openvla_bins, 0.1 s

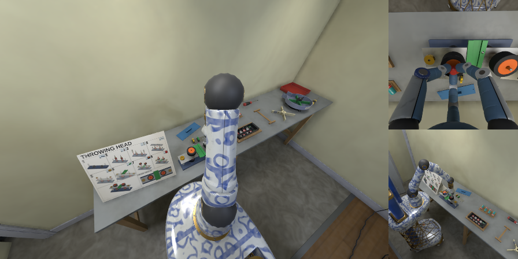R 88 74 826, 0 67 74, -100 -2 2, 11, tips 0 -13 146, 12 7 146, -11 7 146. Base. Camera 802, 0 -67 -74

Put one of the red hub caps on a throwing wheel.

128 128 128 128 128 128 0 128 128 128 128 128 128 128 128 128 128 128 128
